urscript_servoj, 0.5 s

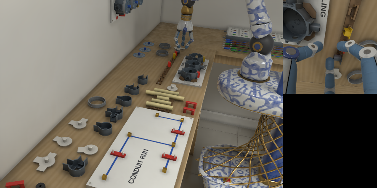R joints 24 19 5 109 -2 53 4, 455 -144 90, 0 0 -100, 93 -37 0, 30, tips 0 -23 147, 20 12 147, -20 12 146. Torso joints 490. Base. Camera 255 1476 655, 22 -84 -49, -96 -28 5
servoj([0.4242, 0.3239, 0.0897, 1.8976, -0.0370, 0.9231, 0.0626])
rq_move(201)
set_thumb([0.000, -0.023, 0.147])
set_index([0.020, 0.012, 0.147])
set_middle([-0.020, 0.012, 0.146])
set_torso([0.490])
set_base([0.000, 0.000, 0.0000])

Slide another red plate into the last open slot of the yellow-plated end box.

servoj([0.5699, 0.4258, 0.2709, 1.7611, -0.1379, 0.9743, -0.9180])
rq_move(200)
set_index([0.020, 0.011, 0.147])
set_base([0.000, 0.000, -0.0001])
